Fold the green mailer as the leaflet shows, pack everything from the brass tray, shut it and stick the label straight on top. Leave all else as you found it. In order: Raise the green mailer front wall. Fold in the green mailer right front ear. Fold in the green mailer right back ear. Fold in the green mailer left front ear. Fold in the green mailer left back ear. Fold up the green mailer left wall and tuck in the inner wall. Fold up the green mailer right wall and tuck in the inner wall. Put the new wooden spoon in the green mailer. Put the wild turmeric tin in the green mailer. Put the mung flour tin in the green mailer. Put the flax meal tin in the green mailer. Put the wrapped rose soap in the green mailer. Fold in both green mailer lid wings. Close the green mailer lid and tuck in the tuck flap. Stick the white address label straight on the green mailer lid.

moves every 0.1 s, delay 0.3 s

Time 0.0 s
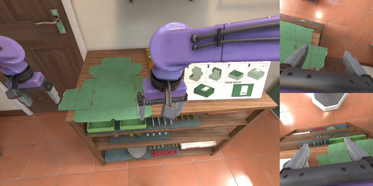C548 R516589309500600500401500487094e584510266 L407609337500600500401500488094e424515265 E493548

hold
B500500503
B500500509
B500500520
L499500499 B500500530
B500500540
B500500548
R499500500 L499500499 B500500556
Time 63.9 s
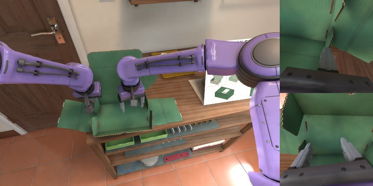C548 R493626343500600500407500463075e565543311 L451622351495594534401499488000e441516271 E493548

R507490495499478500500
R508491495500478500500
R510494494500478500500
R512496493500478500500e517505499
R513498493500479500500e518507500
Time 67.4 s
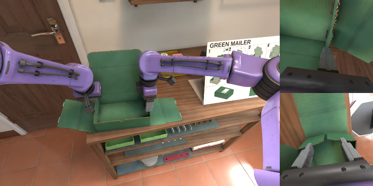C548 R510624348500600501514501401072e585556313 L451622352495594535401500488000e441516272 E493548

R500514503 L455493486494503479500
L454496486494503479500
L453498486495503479500
L453499486495503479500
L456503487494504479500
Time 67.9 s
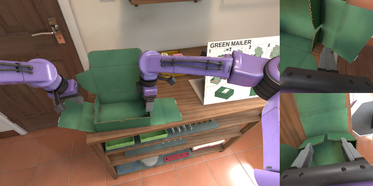C548 R510623348500600502514502401074e585556313 L436617346521594528403524491000e409519263 E493548

L460508488494504479500
L470520491494504479500
L481530493494503479500
L494539496494503480500
L507538499495503482500
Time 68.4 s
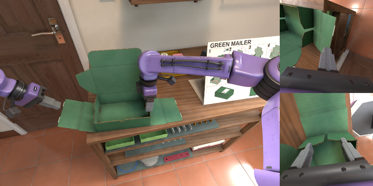C548 R510623348500600502514502401074e585556313 L416617338552583519416554493000e382537252 E493548

L527523504497502488500
L544502508499500493500
L549485509500500496500
L542478508500500497500
L526484506
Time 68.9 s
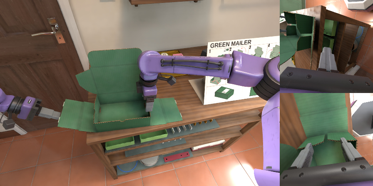C548 R510623348500600502514502401074e585556313 L415630335575565510436576492000e375554257 E493548

hold
hold
R503514501 L507505503
L507505503
hold
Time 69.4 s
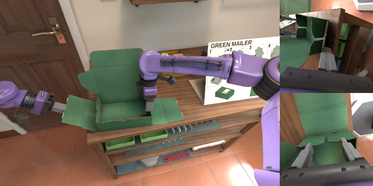C548 R510623348500600502514502401074e586556313 L429623337578561511439579492000e378550258 E493548

R502513501 L504503503
L501501503500500500500
hold
hold
L502503503499500501500
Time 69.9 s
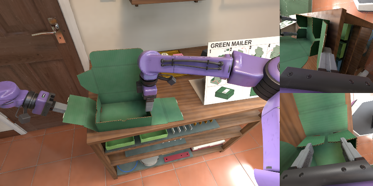C548 R510623348499600502514502401074e586556313 L430623337579561511439579492000e378550258 E493548

hold
R503514501498500500497 L503503503499500501540
L503503503499500501540
L503503503499500501535
hold
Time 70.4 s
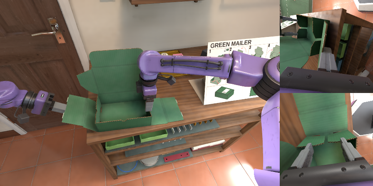C548 R510623348500600501514502401074e585556313 L430623337579561511440580493000e377550258 E493548

L504502503
R502512502 L517505504500499499500
L531508506500499497500
L538507507500500496500
L537502508
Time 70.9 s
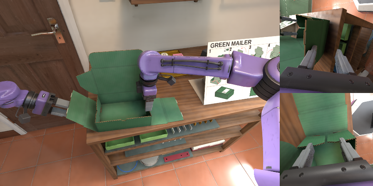C548 R510624348499600501514501401069e585556313 L430623337578561510439579492050e378550258 E493548

L534496507500500500500
R503513502 L532493507500500504500
L528494506499500508500
L523498506498500512500
L518502505497500515500
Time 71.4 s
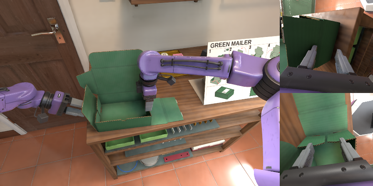C548 R510624348499600501514501401070e585556313 L446624339581558511442581492050e381550264 E493548

L516504505497500517500
L512506504497500520500
L508506503497500522500
L505507503497500522500
L503508503496500522500
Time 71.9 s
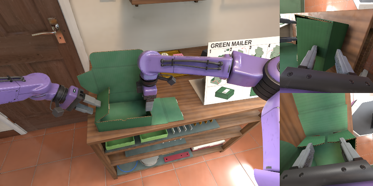C548 R510624348500600501514501401070e586556313 L455622340570570510430571491050e392538270 E493548

L502509503496500522500
L502511503496500523500
L502514503497500523500
R503511502 L503517503497500523500
R503506502 L502519503497500521500
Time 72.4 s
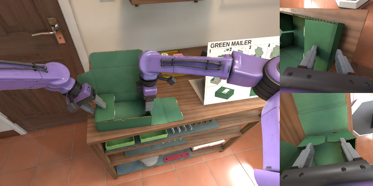C548 R510624348499600501514501401070e585556313 L457624340544590506411544488050e412525275 E493548

R503500502 L500520503497500519500
R502494502 L498523502497500515500
R501488501 L498523501498500510500
R499483499 L498520500
R498482498 L498515499500500502497
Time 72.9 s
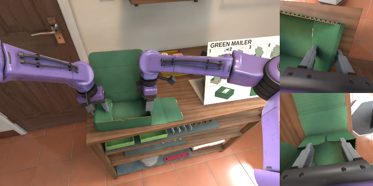C548 R510623348499600500514500401071e585556312 L458630340509600501401509487050e436521278 E493548

R499488499
L499504500
hold
hold
hold
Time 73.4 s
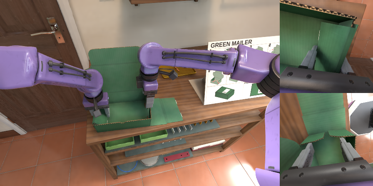C548 R510617347499600500514500401071e585552311 L458638340500600500401500487048e443525282 E493548

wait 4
L500500499
R500500499 L500500498
hold
hold
hold
L497500499500500500460
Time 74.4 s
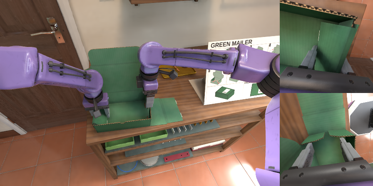C548 R510617347500600500514500401071e585552310 L457639340500600500401500487048e443525281 E493548

L493500499500500500490
L490500498500500500490
L490500498500500500491
L493500499500500501493
L495499500500500500493
